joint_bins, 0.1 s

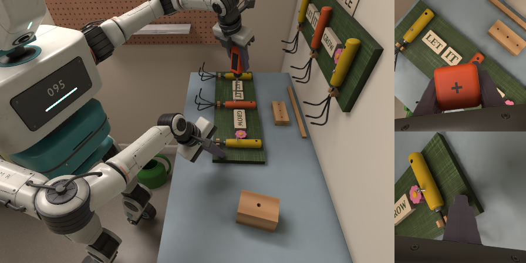R joints 80 -4 -97 79 -122 53 -62, 496 215 896, 37 47 -80, -29 -77 -58, 0. L joints 119 71 -104 100 79 -103 94, 458 493 1076, 13 35 -93, 94 -34 0, 42. Torso joints 377. Base. Camera 676 -282 1545, -33 62 -71, 90 43 -5

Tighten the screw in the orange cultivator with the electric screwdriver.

128 128 128 128 128 128 128 0 127 129 128 130 127 129 129 63 128 128 128 128
